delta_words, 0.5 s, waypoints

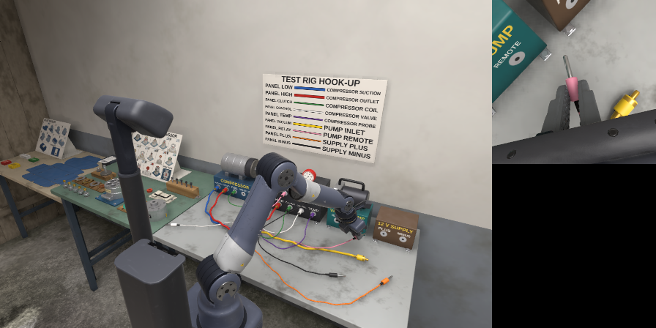R 422 758 968, 44 86 24, 47 0 -88, 13. Base. Camera 1643, -1 41 91, 100 3 0

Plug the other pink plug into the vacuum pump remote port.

R left 6 down 6 away 30 ccw 22 close 13 B500500500
